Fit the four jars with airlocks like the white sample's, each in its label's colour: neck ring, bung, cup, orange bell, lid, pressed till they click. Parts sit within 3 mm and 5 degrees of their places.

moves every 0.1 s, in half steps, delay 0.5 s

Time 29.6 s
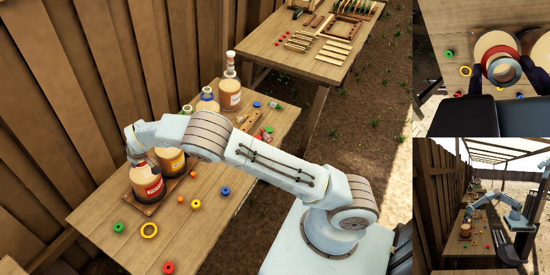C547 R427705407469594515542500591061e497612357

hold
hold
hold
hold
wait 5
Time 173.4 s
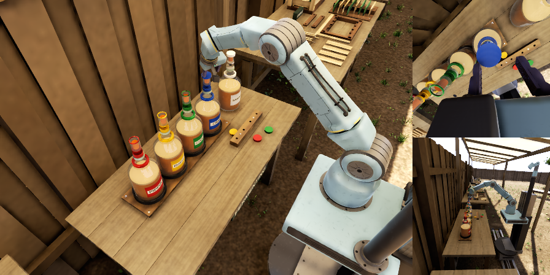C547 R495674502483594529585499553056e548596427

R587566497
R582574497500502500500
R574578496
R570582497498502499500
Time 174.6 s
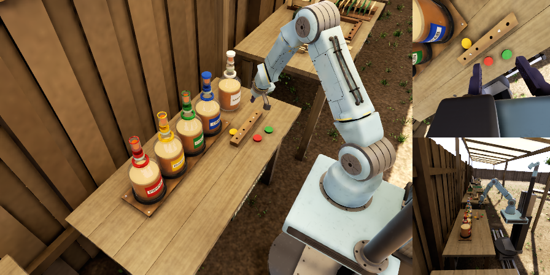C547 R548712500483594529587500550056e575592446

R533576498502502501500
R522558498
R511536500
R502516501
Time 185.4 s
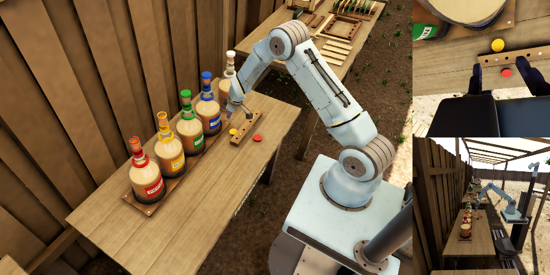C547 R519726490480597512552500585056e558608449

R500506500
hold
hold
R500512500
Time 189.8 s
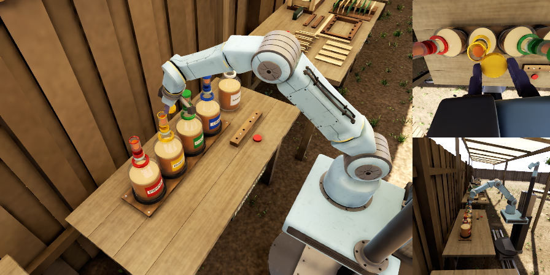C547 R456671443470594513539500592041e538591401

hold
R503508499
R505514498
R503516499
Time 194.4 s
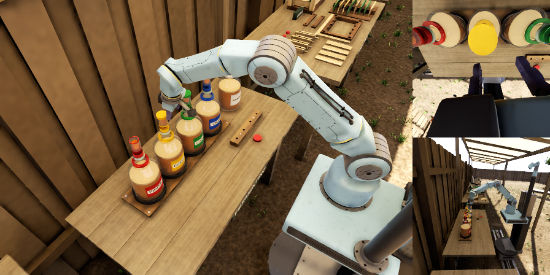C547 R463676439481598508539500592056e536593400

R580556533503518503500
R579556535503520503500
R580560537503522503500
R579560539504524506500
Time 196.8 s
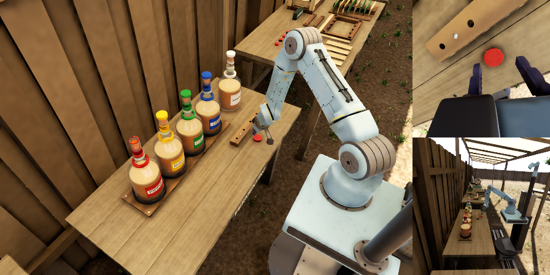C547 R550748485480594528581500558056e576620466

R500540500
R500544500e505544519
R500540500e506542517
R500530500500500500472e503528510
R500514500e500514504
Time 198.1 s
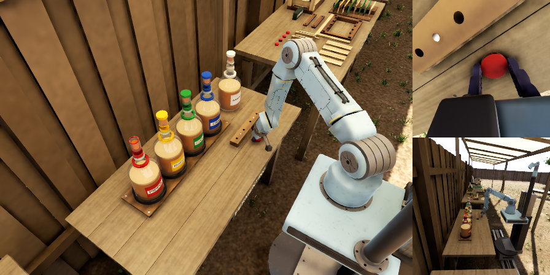C547 R551760486480594528581500558042e576632470

R475456469499496502500
R462444455502494501500
R451436445502490501500
R443432442502488501500
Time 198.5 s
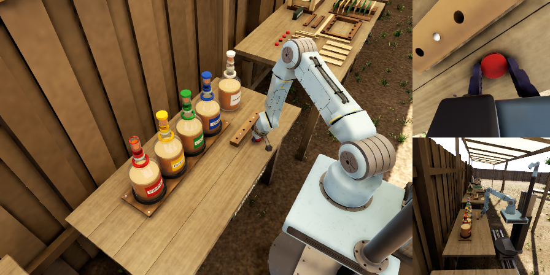C547 R551759486480594528581500558041e576631470

R441432441502488501500
R439434442502488501500
R436434443501486503500
R434436444501484503500
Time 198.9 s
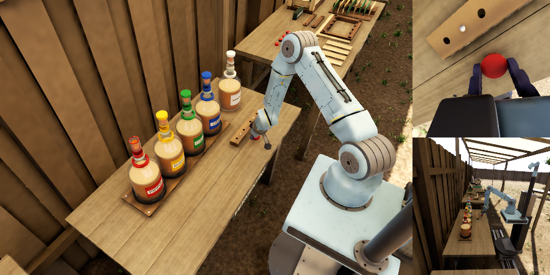C547 R546750480479594528580500560041e573621465

R433438446501484503500
R429438445502484501500
R430442447502484501500
R426440448501484503500
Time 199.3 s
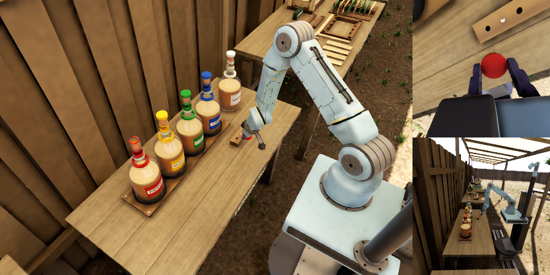C547 R533735467476593527574500567041e563607452

R427442450501484503500
R424444452501484503500
R422444453501484503500
R422444453503484503500
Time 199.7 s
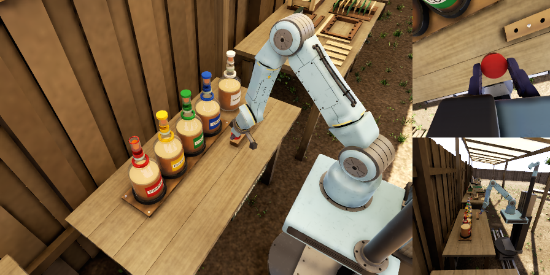C547 R519721455471592525566500575041e556595435

R422446453503484503500
R419448454501484503500
R417448455501484503500
R414448456501484503500
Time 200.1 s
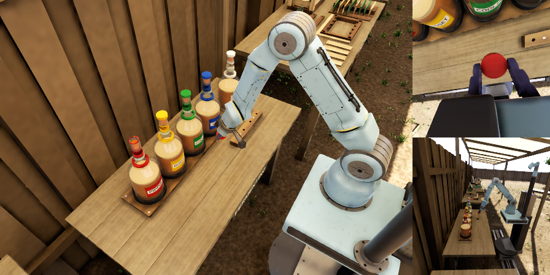C547 R503708443467592522556500583041e551587417

R415452459501484503500
R414454461501486503500
R413454460500486504500
R410456461500486504500
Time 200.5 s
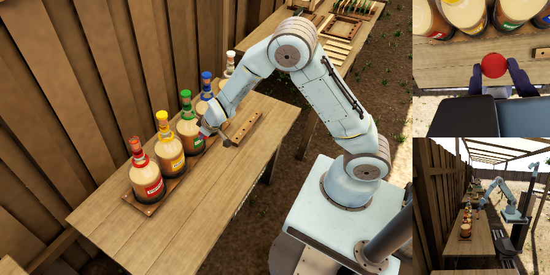C547 R486696433462591519546500589041e547584400

R409456465501486503500e470528467
R407458464501488503500
R407460464501488503500
R415466471499490502500
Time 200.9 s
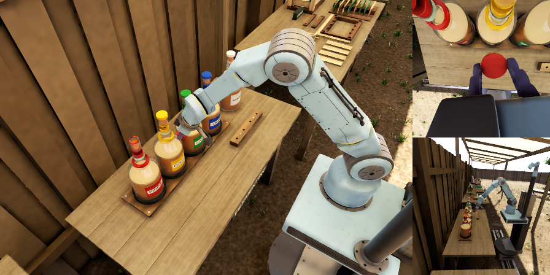C547 R467685423459590515535500594041e542585388

R422474474499492502500
R444488483
R469498492
R488502498
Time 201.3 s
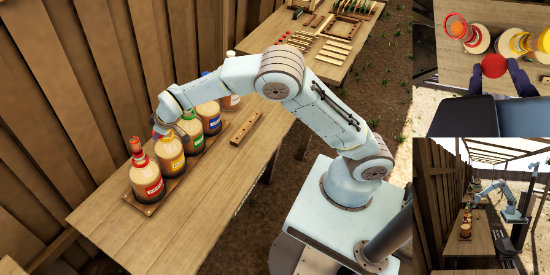C547 R447676415456589512525500597041e536591381

hold
hold
hold
R503508499
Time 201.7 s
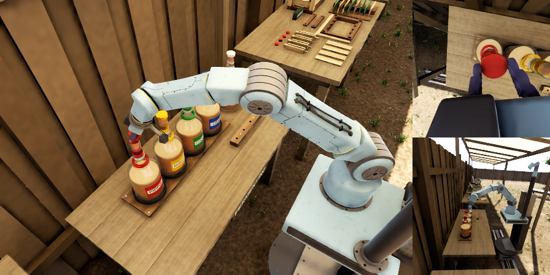C547 R431670409454589509520500598041e528600380

R505516498
R503520497
R503518499
R500516500
R500510500
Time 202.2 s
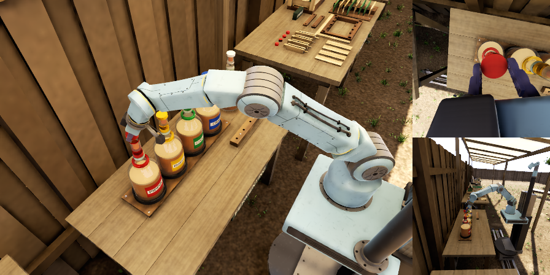C547 R430671409454588509520500598041e527601380

R497506501
R496504500501500498500
R496504500499500491500
R498502499497500486500
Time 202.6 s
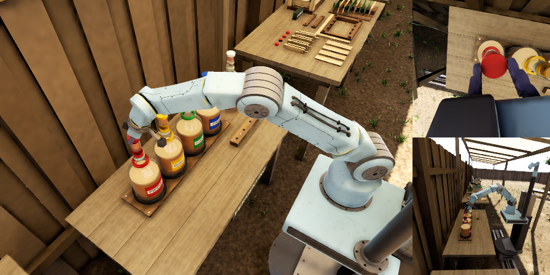C547 R430674408454588509520500598041e527601380

R500504500498500484500
R500504500498500484500
R500504500498500489500
hold
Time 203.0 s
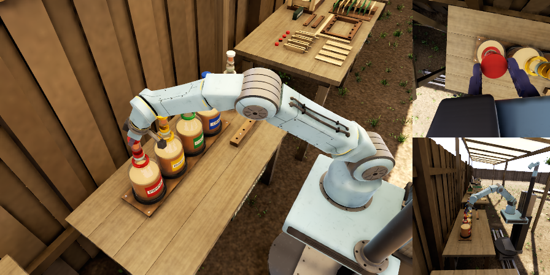C547 R430676408455589509520500598041e526603380

hold
R502512501
R500524500
R500528500
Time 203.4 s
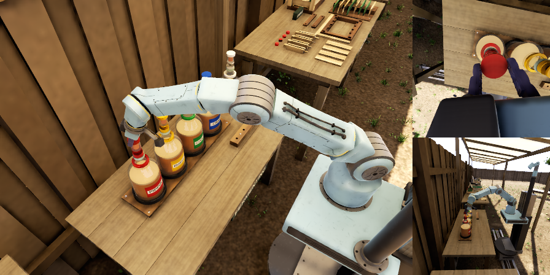C547 R430677408465593508520499598041e523608381

R500536500
R500540500
hold
hold
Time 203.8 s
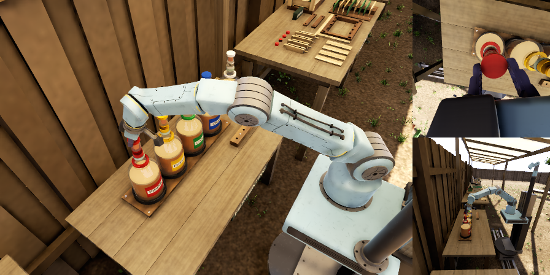C547 R430678408467594507520499598041e522609381

R500520500
R500504500
R500500500
R500500500496500499514
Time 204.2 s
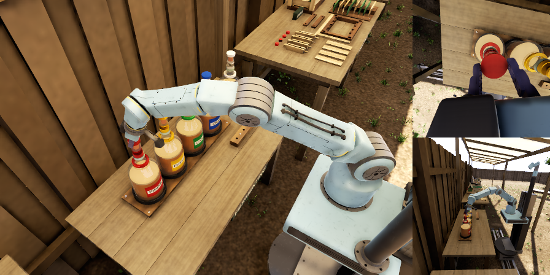C547 R430678408465593509520498598042e522609380

hold
R500498500
hold
hold
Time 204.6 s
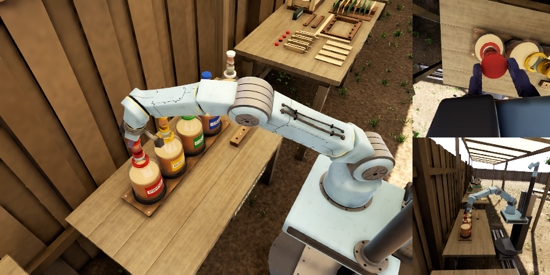C547 R430678408466594508520499598041e522609381

R501498496
R501496492
R508490490
R519486490501500498500
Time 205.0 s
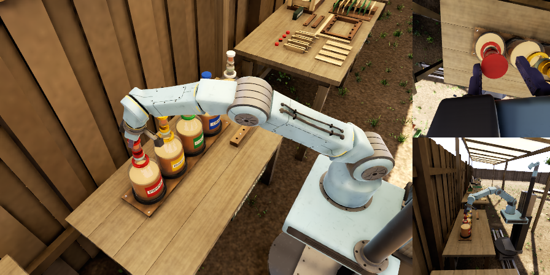C547 R430678408467594507520500598056e522609381

R538484480499500491500
R554486465496500483500
R567486453495500474500
R575486450493500467516
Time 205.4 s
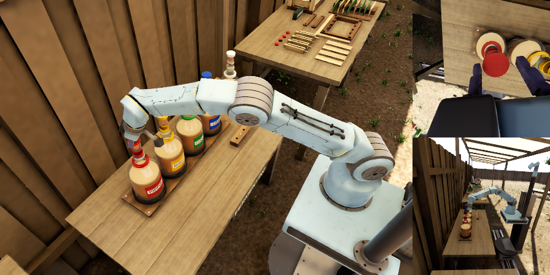C547 R430677407467594507520500598056e523608381

R577484446492500465500e521476467
R573484449493500469500
R556488460495500479500
R541494473498500489500
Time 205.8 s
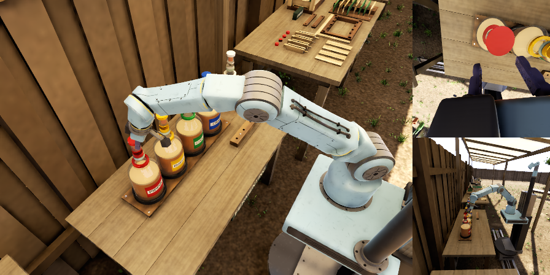C547 R439674402475597505520500598056e527602378

R520500486
hold
hold
hold
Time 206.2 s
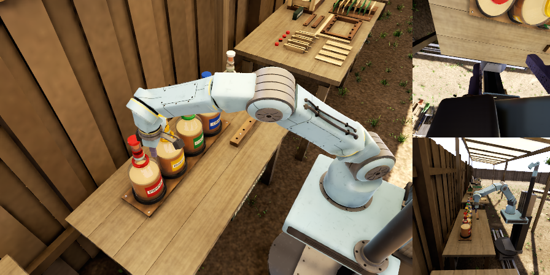C547 R455671391497600500520500598072e531596371

hold
hold
hold
hold
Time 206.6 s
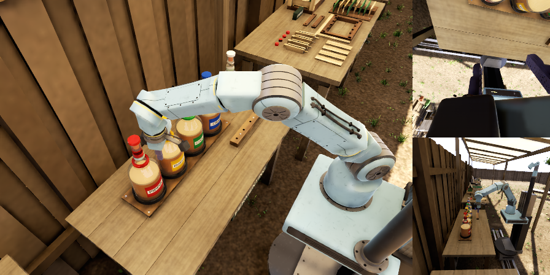C547 R459670389500600500520500598072e534593369

hold
hold
hold
hold
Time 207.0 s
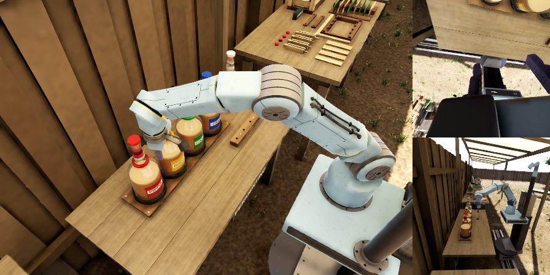C547 R459670389500600500520500598072e534593369

hold
hold
hold
hold
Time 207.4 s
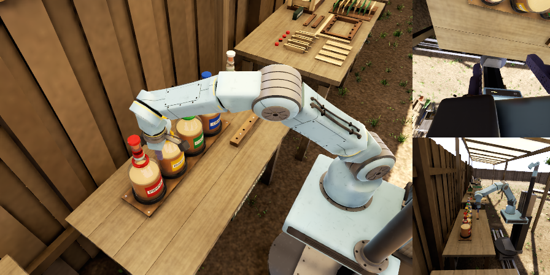C547 R459670389500600500520500598072e534593369

done
